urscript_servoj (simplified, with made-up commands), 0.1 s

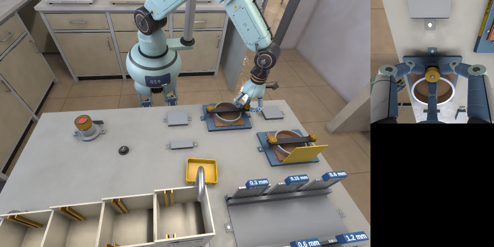R joints -38 40 86 -7 48 80, 430 353 880, 0 0 -100, 79 -61 0, 33, tips 0 -25 133, 21 12 133, -21 12 132. Torso joints 263. Base. Camera 929 -84 1457, -62 18 -76, 24 97 4
servoj([-0.6639, 0.6960, 1.4974, -0.1206, 0.8365, 1.4002])
rq_move(196)
set_thumb([0.000, -0.025, 0.133])
set_index([0.021, 0.012, 0.133])
set_middle([-0.021, 0.012, 0.132])
set_torso([0.263])
set_base([0.000, 0.000, 0.0000])

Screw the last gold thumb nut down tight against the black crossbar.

servoj([-0.6646, 0.6964, 1.4968, -0.1227, 0.8376, 0.8820])
rq_move(195)
set_thumb([0.000, -0.025, 0.132])
set_index([0.021, 0.013, 0.133])
set_middle([-0.022, 0.012, 0.132])
